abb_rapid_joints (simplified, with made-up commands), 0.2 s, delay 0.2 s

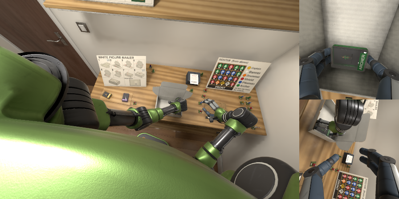R joints 22 -8 121 17 -109 -66, 459 -222 295, 51 66 -56, 39 40 83, 50, tips 0 -34 146, 12 33 146, -12 33 147. L joints -42 19 50 -36 -52 -107, 474 -75 25, -8 -2 -100, 97 21 -9, 81, tips 0 49 145, 12 -49 146, -12 -49 146. Torso joints 838. Base. Head 22 67. Camera 87 20 999, 36 15 -92, 37 -93 0
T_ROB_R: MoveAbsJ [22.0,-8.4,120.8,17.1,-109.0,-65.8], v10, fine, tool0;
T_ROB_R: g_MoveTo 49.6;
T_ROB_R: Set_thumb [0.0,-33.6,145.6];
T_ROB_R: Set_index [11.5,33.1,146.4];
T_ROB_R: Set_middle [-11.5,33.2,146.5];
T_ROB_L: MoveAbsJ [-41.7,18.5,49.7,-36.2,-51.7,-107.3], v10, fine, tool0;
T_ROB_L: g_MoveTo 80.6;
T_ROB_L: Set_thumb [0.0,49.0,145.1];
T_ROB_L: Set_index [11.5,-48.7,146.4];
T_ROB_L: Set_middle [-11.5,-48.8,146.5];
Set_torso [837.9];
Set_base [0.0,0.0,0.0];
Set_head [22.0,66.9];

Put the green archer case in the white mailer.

T_ROB_R: g_MoveTo 50.1;
T_ROB_R: Set_thumb [0.0,-33.8,145.6];
T_ROB_R: Set_index [11.5,33.4,146.4];
T_ROB_R: Set_middle [-11.5,33.5,146.5];
T_ROB_L: MoveAbsJ [-41.8,18.5,49.7,-36.3,-51.6,-107.2], v10, fine, tool0;
T_ROB_L: g_MoveTo 91.3;
T_ROB_L: Set_thumb [0.0,55.6,145.1];
T_ROB_L: Set_index [11.5,-54.7,146.5];
T_ROB_L: Set_middle [-11.5,-54.8,146.5];
Set_base [0.0,0.2,0.0];
